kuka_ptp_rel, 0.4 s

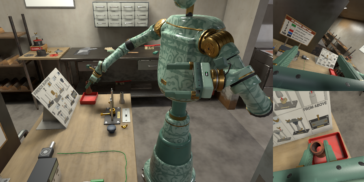R joints 43 53 -68 78 41 -55 -95, 545 -450 141, 57 -27 -77, -41 -91 1, 28. L joints -15 46 49 121 -90 67 -32, 390 412 527, 83 -56 -7, -50 -78 37, 110. Torso joints 564. Base. Camera 691 843 757, -35 -81 -47, -92 40 1

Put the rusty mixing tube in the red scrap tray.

R: PTP_REL {A1 -0.39, A2 -1.50, A3 -0.75, A4 -7.39, A5 -0.56, A6 6.40, A7 -4.10}
R: GRIP(18.4)
L: PTP_REL {A1 -0.05, A2 -0.04, A3 0.09, A4 0.08, A5 0.00, A6 0.03, A7 0.02}
